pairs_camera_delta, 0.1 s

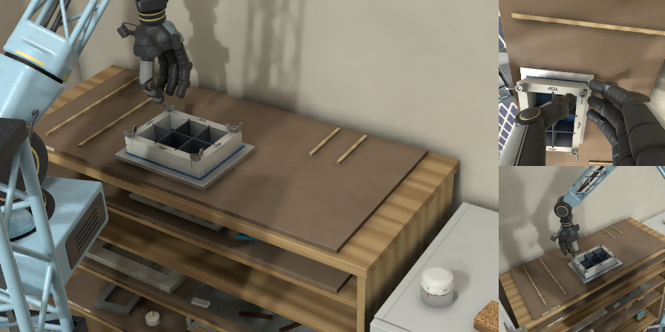R -198 -176 1934, 8 83 55, 53 -51 68, 19, tips 0 -22 176, 30 20 178, 0 20 178, -30 21 178. Camera 1010, -6 -84 -54

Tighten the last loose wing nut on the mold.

position x=-2 y=+4 z=+11 rotation rx=+0.3 ry=+3.7 rz=+2.4 grip=+1 thumb thumb_x=+0 thumb_y=+0 thumb_z=+0 index index_x=+0 index_y=+0 index_z=+0 middle middle_x=+0 middle_y=+0 middle_z=+1 ring ring_x=+0 ring_y=+0 ring_z=+0
